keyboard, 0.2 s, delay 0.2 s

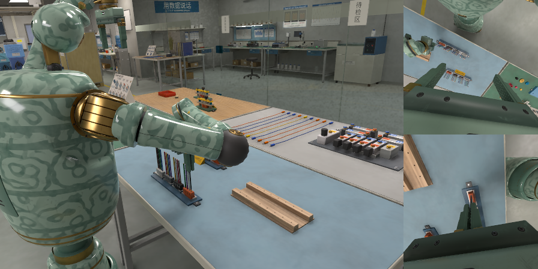R -68 464 949, 1 100 0, -82 1 -58, 4. L -318 36 1103, 0 100 0, -75 0 66, 110. Base. Camera 1405, -2 34 94, 100 6 0

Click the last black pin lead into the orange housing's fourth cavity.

R> a1 f6 w1 x4
